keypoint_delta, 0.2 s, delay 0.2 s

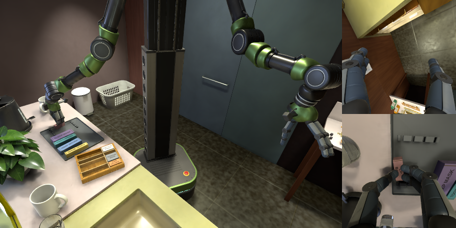R -630 668 896, 0 100 0, 84 0 -54, 4, tips 0 -10 146, 12 12 147, -12 12 146. L 470 406 468, 17 88 -45, -31 48 82, 126, tips 0 75 145, 12 -74 147, -12 -74 147. Base. Camera 711, 3 54 84, 100 -6 0

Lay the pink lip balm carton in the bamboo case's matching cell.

R500487500505501498498501503t500510495i500491497m500492497 L499500500500499500500499500 B500500500
